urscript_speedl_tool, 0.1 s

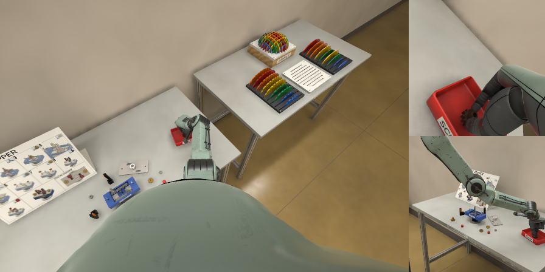R -115 953 623, 2 99 11, -72 -6 69, 6, tips 19 38 149, 21 71 151, 8 53 76, -14 51 68. Base. Camera 988, 0 85 53, 100 0 0

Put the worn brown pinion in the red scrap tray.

speedl(in_tool([-0.004, 0.000, -0.028, 0.00, 0.00, 0.00]), a=5)
rq_move(232)
set_thumb([0.000, 0.000, 0.000])
set_index([0.000, 0.000, 0.000])
set_middle([0.000, 0.000, 0.010])
set_ring([0.000, 0.000, 0.000])
set_base([0.000, 0.000, 0.00])
